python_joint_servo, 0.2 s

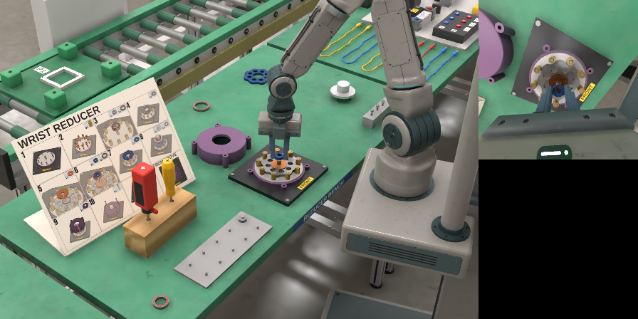R joints 39 18 44 137 -24 32 -79, 391 2 74, 0 0 -100, -97 -23 0, 24. Torso joints 533. Base. Camera -5 1446 1152, 27 -76 -59, -94 -33 0
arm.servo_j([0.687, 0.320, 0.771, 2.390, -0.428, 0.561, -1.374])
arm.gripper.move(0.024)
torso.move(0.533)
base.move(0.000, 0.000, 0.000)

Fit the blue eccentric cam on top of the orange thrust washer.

arm.servo_j([0.677, 0.339, 0.754, 2.389, -0.445, 0.548, -1.361])
arm.gripper.move(0.000)
